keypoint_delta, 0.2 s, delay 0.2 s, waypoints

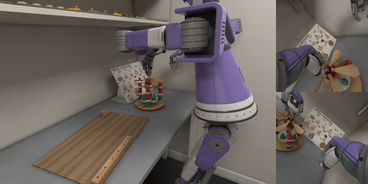R 284 250 1295, 0 100 0, -92 0 39, 7, tips 15 31 124, 15 63 125, 6 43 74, -10 40 66. L 68 257 1127, 0 100 0, 33 -1 -94, 12, tips 16 -34 124, 24 -61 125, 6 -61 125, -10 -43 56. Base. Camera 501, -1 33 94, 100 4 0

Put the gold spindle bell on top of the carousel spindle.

R500500500496501502504500498t500500500i500500500m500500500r500500500 L500502497497500511505500489t502482494i499510497m499508497r500501501 B500500500
